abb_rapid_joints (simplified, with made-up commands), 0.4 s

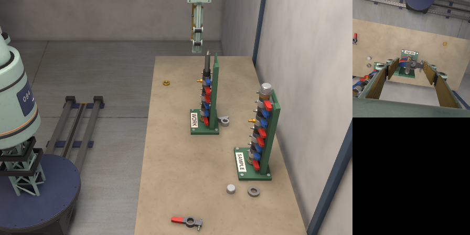R joints -1 36 94 0 52 -1, 834 9 389, -1 0 -100, -3 100 0, 88. Torso joints 159. Base. Camera 777 -1170 977, -1 78 -63, 100 1 -1
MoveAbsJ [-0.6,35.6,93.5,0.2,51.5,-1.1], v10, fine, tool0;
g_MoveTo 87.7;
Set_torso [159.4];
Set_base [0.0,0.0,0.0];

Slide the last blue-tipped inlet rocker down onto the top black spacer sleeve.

MoveAbsJ [0.4,38.0,87.6,0.1,54.4,-0.7], v150, fine, tool0;
g_MoveTo 78.2;
